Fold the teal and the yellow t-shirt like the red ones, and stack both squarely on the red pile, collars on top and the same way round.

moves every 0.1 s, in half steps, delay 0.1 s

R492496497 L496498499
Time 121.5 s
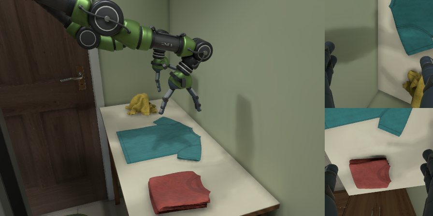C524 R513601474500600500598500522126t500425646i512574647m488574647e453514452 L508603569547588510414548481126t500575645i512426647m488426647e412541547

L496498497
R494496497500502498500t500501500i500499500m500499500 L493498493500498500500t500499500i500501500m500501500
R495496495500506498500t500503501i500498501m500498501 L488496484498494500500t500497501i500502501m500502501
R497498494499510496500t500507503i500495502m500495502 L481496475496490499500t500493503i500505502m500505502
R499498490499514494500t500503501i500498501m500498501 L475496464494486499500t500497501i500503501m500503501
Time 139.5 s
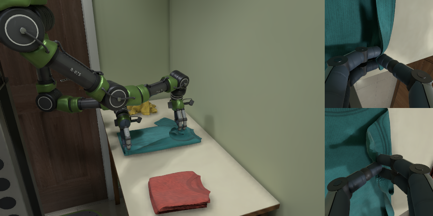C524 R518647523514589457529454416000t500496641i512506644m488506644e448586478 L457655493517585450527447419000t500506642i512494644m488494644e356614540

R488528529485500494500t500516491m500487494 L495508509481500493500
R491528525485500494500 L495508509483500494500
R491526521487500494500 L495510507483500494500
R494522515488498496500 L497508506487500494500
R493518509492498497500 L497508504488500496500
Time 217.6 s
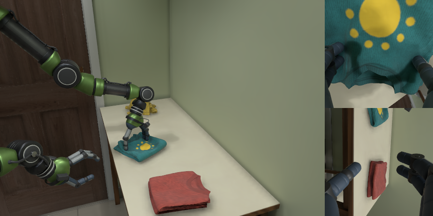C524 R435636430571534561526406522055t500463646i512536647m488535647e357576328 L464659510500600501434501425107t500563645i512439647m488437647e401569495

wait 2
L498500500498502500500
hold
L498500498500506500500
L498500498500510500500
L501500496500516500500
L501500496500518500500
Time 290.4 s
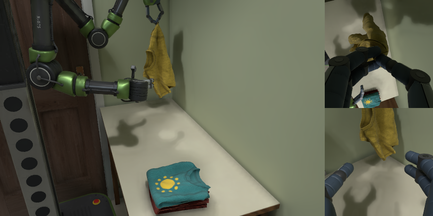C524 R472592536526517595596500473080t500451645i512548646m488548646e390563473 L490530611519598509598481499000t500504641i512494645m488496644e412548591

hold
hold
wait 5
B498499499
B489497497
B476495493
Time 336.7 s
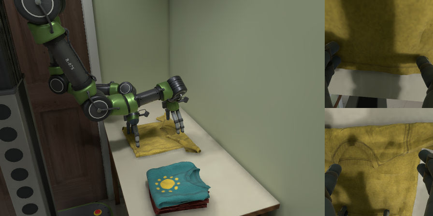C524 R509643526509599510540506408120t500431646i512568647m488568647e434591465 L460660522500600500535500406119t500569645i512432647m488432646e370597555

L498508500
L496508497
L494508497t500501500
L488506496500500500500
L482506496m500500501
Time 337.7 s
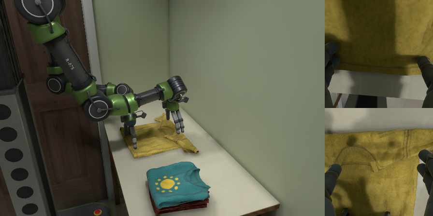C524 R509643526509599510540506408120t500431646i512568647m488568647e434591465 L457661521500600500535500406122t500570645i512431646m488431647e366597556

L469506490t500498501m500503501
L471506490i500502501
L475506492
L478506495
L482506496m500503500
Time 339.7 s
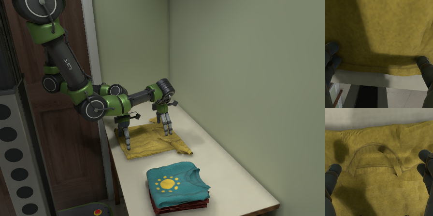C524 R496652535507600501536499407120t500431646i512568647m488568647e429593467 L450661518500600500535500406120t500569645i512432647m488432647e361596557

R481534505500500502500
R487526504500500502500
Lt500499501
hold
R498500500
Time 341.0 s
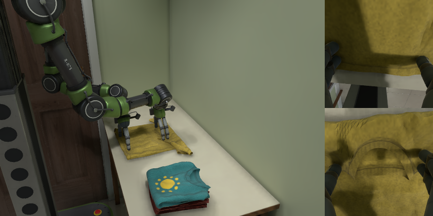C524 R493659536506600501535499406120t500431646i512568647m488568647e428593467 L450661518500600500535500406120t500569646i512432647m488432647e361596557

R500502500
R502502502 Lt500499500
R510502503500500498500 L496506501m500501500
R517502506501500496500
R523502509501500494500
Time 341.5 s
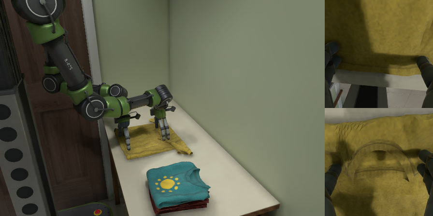C524 R494660537506600501535499406120t500431646i512568647m488568647e428593468 L450661518500600500535500406120t500569645i512432647m488432647e361596557

R529502510501500494500
R531502510501500492500
R535502513501500492500
R533502513503500492500 Lm500500499
R535502513503500492500 Li500500501
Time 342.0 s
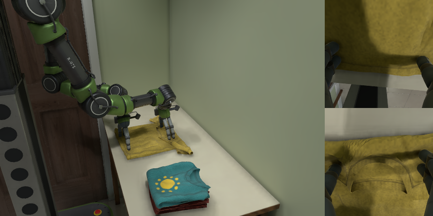C524 R501660539511599502535498406120t500431646i512568647m488568647e432591470 L450661518500600500535500406120t500569645i512432647m488432647e361596557

R535502513501500492500 Li500500501
R535500513501502492500 Li500500501
R535500513501502492500t500501500 Li500501500
R535500513501502492500 Lm500500501
R535502513501500492500
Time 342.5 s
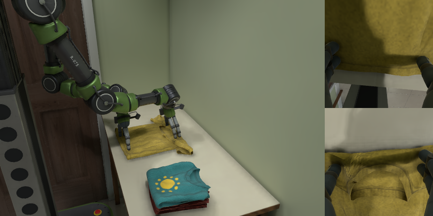C524 R508660542516599503535498406120t500431645i512568647m488568647e437589473 L450661518500600500535500406120t500569645i512432647m488432646e361596557

R535500513501500492500
R533500511501500492500m500499500
R531500510m500499499
R525502508501500494500
R517500506
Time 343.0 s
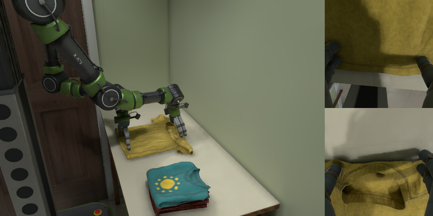C524 R516660545520598504535497406120t500431645i512568647m488567646e442586477 L450661518500600500535500406120t500569645i512432647m488432647e361596557

Rm500501500 Li500500499
Lm500501501
R500500500 Lm500501500
hold
Li500501501
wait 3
R500500500500502498500 Lt500498501
R504502503
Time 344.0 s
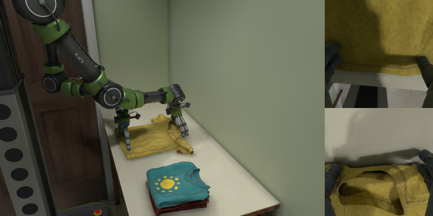C524 R518660546522597505535497406120t500431645i512568647m488568646e443585478 L450661518500600500535500406120t500569645i512432646m488432646e361596557

R509502505501500494500
R517502506501500492500
R523502509501500490500
R529502510501502490500 Lm500501501
R531502510502502488500
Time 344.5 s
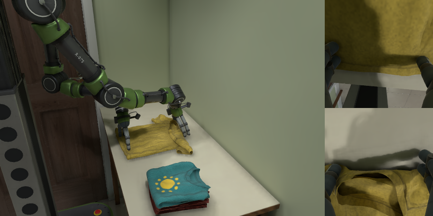C524 R520661547525597506535497406120t500431645i512568647m488568646e444584478 L450661518500600500535500406120t500569646i512432646m488432646e361596557

R529500510502502488500 Li500501501
R527500510502502488500
R529500512500502488500
R529500512500500488500
R527502512502500488500
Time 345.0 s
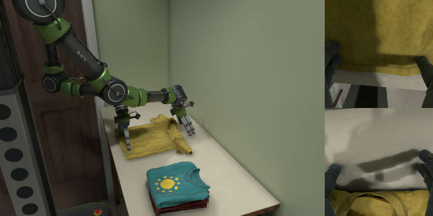C524 R527661549533594507533496406121t500430645i512568647m488568646e447582481 L450661518500600500535500406120t500569646i512432647m488432647e361596557

R527502510502500488500t500502501 Lm500501500
R527502510502502488500
R521502507
R516502504499502494500
Rt500503501 Li500501500
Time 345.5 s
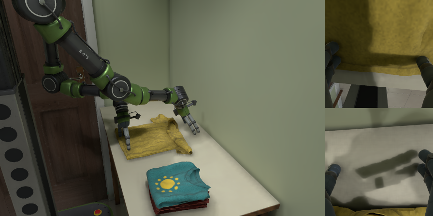C524 R533661552540591509533495406121t500430645i512568647m488568646e451579483 L450661518500600500535500406120t500569646i512432647m488432647e361596557

R504502501
R500502500498500498500
hold
R498502498t500503501
hold
R498496498t500503501
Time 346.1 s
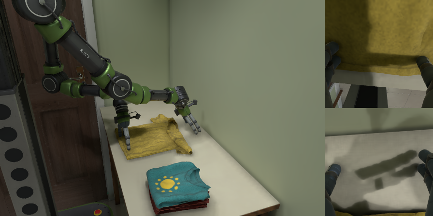C524 R534660553542590509533495406121t500430645i512568647m488568646e451578483 L450661518500600500535500406120t500569646i512432647m488432647e361596557

R497486495
R495468495498500502500t500503501
R489450492499498504500t500499500 Lt500498500
R479440489499498508500
R468442483496498512500t500498499
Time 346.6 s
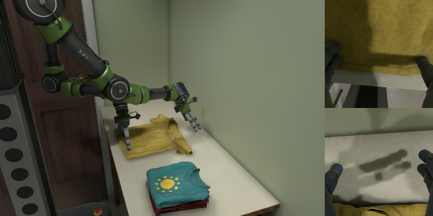C524 R533655552541591509533494406119t500432646i512568647m488568646e449580482 L450661518500600500535500406120t500569645i512432647m488432647e361596558

R452448479496500514500
R439456475496500516500
R431468472496500516500 Lt500499501
R429482472496500518500
R429494472496500518500
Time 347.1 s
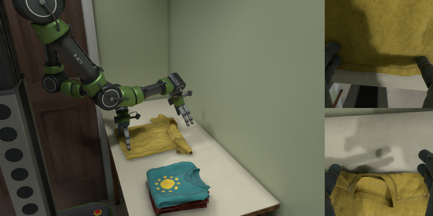C524 R522645547531595507534495406120t500431645i512568647m488568646e442586477 L450661518500600500535500406120t500569645i512432647m488432647e361596558

R429500472496500518500
R431506474496500516500
R433512475496500516500 Lt500499500
R444514478496500512500
R458512484497500510500
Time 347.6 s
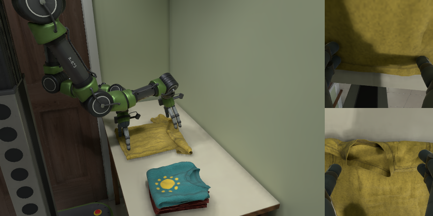C524 R507646541519598504534497406120t500431645i512568647m488568646e434590471 L450661518500600500535500406120t500569646i512432647m488432647e361596557

R475508491
hold
hold
hold
R496500499
R492502499t500501500i500501499m500499500
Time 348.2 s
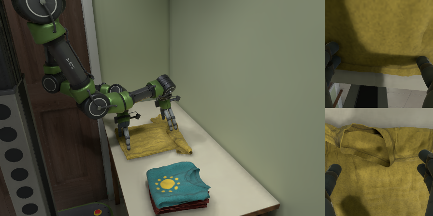C524 R503648539516599502535497406120t500431645i512568647m488568646e431592470 L450661518500600500535500406120t500569645i512432647m488432647e361596557

R486508496500498502500i500499499 Li500500499
R480514495499498504500t500502500i500498499m500497500
R475520494499500506500t500504501i500497501m500496501
R473524494499500506500t500503500i500497500m500497500
R473528494499500506500t500505501i500496501m500496501 Li500500501
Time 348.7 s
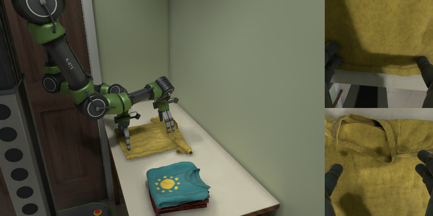C524 R499651539513599502535497406114t500434646i512565647m488565647e430592469 L450661518500600500535500406120t500569645i512432646m488432647e361596557

R476530495499500506500t500501500i500498500m500498500 Lt500500501
R482534496499500506500t500504501i500497501m500496501
R488534496t500500499i500499500m500499500 Li500501501
R494530499t500503500i500498500m500498500
R500520502500500502500t500498499i500502499m500501499 Lt500499500
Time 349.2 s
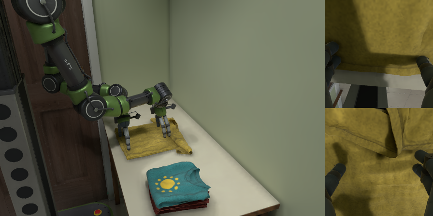C524 R495658538509600501535498406107t500438646i512562647m488561647e428593468 L450661518500600500535500406120t500569646i512432647m488432647e361596557

R509510505t500499500i500501500
R521504507
R529502508 Lt500499500
R531500510500500498500i500499500
R533498513501500496500 Lt500499500i500501500
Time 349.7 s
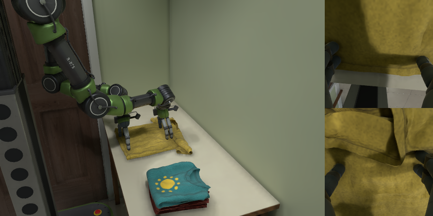C524 R499660539509600501535498407108t500437646i512563647m488562646e431591470 L450661518500600500535500406120t500569646i512432647m488432647e361596557

R533498513501500494500
R533498513503500494500
R533498513503500494500
R535498513503500494500 Lt500499500
R535498511501500494500
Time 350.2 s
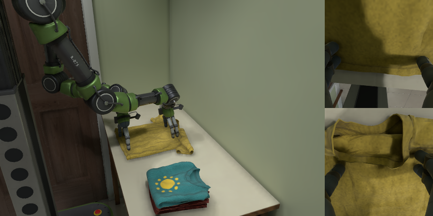C524 R506660542512599502535498406108t500437646i512562647m488562646e437589474 L450661518500600500535500406120t500569645i512432647m488432647e361596557

R531498510
R525498509501500496500
R519498507
R512498504
hold
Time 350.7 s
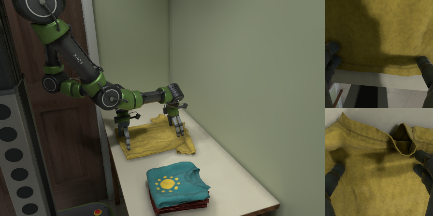C524 R512660544515599503535497407108t500437646i512562647m488562646e442586477 L450661518500600500535500406120t500569645i512432647m488432647e361596557

Lt500499501
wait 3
R500498500500500498500
R502498500
R506500503
R510500503501500496500
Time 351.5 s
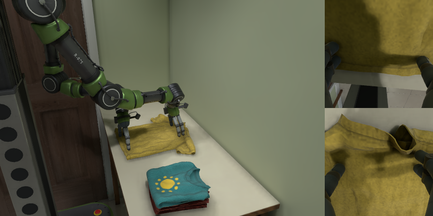C524 R513660545516599503535497406108t500437646i512562647m488562646e442585477 L450661518500600500535500406120t500569646i512432647m488432647e361596558

R516498504
R518498504501500494500
R523498507503500492500
R525498509503502490500
R531498510503502490500
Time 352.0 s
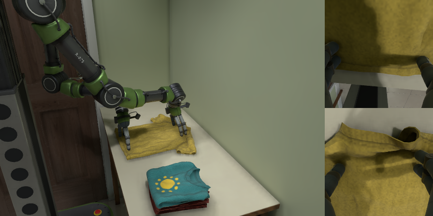C524 R517660546519598504535497406108t500437646i512562647m488562646e444584478 L450661518500600500535500406120t500569646i512432647m488432647e361596558

R533498511503500490500
R533498511504500488500
R533496513504500486500 Lt500498500
R533496513502502486500
R534498515502500486500
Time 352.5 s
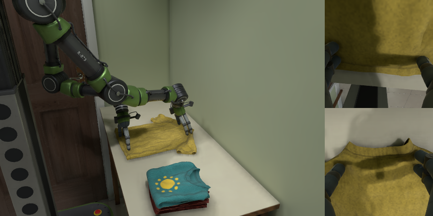C524 R524660548526596506534496406108t500437646i512562647m488562646e447582480 L450661518500600500535500406120t500569646i512432647m488432647e361596558

R535496513504500486500
R533496513504500486500i500501500m500498501
R525494508504502486500t500504500i500498500m500496501 Lt500499501
R518488504504502488500t500509501i500494501m500492501
R510476497501500490500t500518502i500486502m500486502
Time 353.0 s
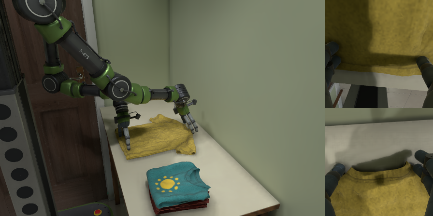C524 R532659551536593508533495406106t500438646i512562647m488560647e451579483 L450661518500600500535500406120t500569645i512432647m488432647e361596558

R509464491t500502499i500497499m500497499
R508458485500500498500t500498499i500503499m500501499
R505458478502500502500t500502499i500499499m500498499
R502460468501500506500t500501499i500498499m500499499
R500458456503498508500t500503500i500496500m500496500
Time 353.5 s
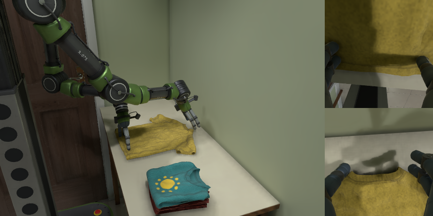C524 R534652550539592509533495406091t500446646i512556647m488553647e449581480 L450661518500600500535500406120t500569646i512432647m488432647e361596557

R496460441503498510500t500502500i500496500m500497500
R494462428503498510500t500505500i500495500m500495500 Lt500499500
R493464420500498512500m500495500
R491470416500498512500t500504500i500496500m500495500
R491476416500498512500t500505500i500495500m500495500
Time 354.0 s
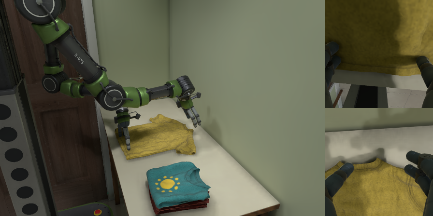C524 R534644537532594511535499406079t500452646i512549647m488547647e446585473 L450661518500600500535500406120t500569645i512432647m488432647e361596558

R491484416502498512500t500505500i500491500m500495500
R493490420500500512500t500505500i500495500m500495500
R493496422501500510500t500505500i500495500m500495500
R492496426499502510500t500505500i500495500m500495500
R490498426499502510500t500505500i500495500m500495500 Lm500500501
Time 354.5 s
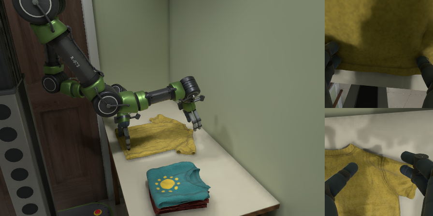C524 R532641519524596512535503407065t500459646i512541647m488540647e444588465 L450661518500600500535500406120t500569645i512432647m488432647e361596557

R490498426499502510500t500505500i500495500m500495500 Lm500500501
R490500426499502510500t500505500i500495500m500495500 Lm500501500
R491500430499502510500t500505500i500495500m500495500 Lm500501500
R491500436499502510500t500505500i500495500m500495500
R492498444499502508500t500505500i500495500m500495500 Lm500501500
